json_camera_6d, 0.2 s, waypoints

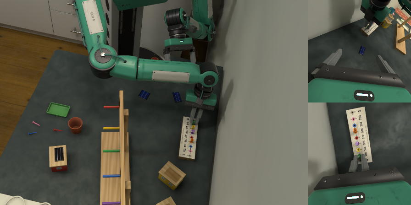R 157 66 1402, -16 80 58, -98 -19 -2, 11. L 114 -143 1490, 13 99 4, -87 13 -48, 110. Camera 1207, 10 -58 -81
{"right": {"position": [0.157, 0.066, 1.402], "rotation": [-0.094, 0.573, -0.814, -0.982, -0.189, -0.019], "gripper": 0.011}, "left": {"position": [0.114, -0.143, 1.490], "rotation": [0.482, -0.028, -0.876, -0.867, 0.130, -0.481], "gripper": 0.110}}

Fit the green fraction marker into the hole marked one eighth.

{"right": {"position": [0.156, 0.069, 1.406], "rotation": [-0.094, 0.573, -0.814, -0.982, -0.188, -0.019], "gripper": 0.000}, "left": {"position": [0.114, -0.143, 1.490], "rotation": [0.482, -0.028, -0.876, -0.867, 0.130, -0.481], "gripper": 0.110}}
